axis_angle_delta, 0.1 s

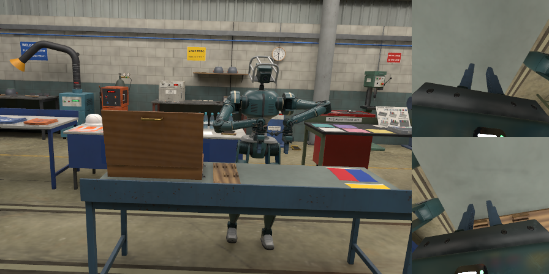R 378 -52 138, -1 -1 -100, 100 1 -1, 28. L 382 139 139, 1 -1 -100, -100 0 -1, 28. Base. Camera 2497 -431 663, -98 0 -20, -1 100 3

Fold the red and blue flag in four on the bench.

right position: 0.0 0.0 0.0
left position: 0.0 0.0 0.0
base: 0.0 3.6 0.0
